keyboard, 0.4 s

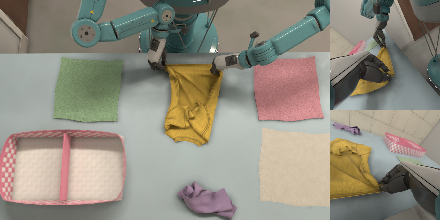R -12 1240 473, 25 94 -23, -60 -3 -80, 0, tips 14 40 125, 22 50 126, 4 48 125. L 201 1230 463, -15 99 6, 98 14 14, 0, tips 16 -41 126, 22 -55 127, 2 -48 125. Base. Camera 2042, 0 97 23, 100 0 0

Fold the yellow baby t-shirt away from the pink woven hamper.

R> d2 f1 w1 e1 L> a15 r7 w3 e2 l9
